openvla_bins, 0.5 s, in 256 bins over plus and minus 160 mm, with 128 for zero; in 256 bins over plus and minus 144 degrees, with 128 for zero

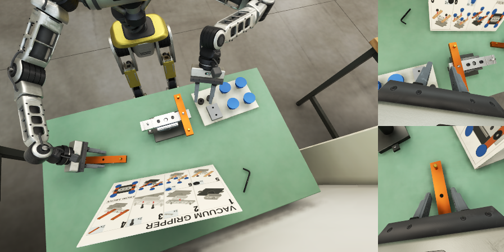R -365 139 717, 56 25 79, 4 94 -33, 47. L 54 -100 646, -9 80 59, -99 -10 -1, 43. Base. Camera 762, 4 -33 -94

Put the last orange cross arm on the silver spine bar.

128 129 131 128 128 128 16 128 128 128 128 128 128 101 128 128 128
